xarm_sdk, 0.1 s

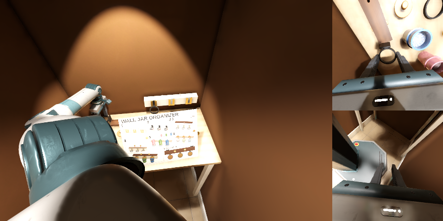R 187 -175 702, 18 56 -81, 98 -17 10, 30. L 220 850 876, -5 7 -100, -77 -64 -1, 63. Base. Head 48 46. Camera 104 63 1651, 46 52 -72, 75 -66 0
right.set_servo_cartesian([187.4, -174.8, 701.6, 173.1, -35.6, 84.2])
right.set_gripper_position(200)
left.set_servo_cartesian([220.3, 850.3, 876.2, -179.5, 4.7, -50.0])
left.set_gripper_position(418)
base.move(0.0, 0.0, 0.0)
head.move(48.3, 45.9)

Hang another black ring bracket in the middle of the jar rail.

right.set_servo_cartesian([187.7, -175.0, 701.5, 173.1, -35.7, 84.2])
left.set_servo_cartesian([257.7, 811.7, 927.1, -180.0, 4.2, -40.6])
left.set_gripper_position(351)
base.move(0.0, -0.1, 0.0)
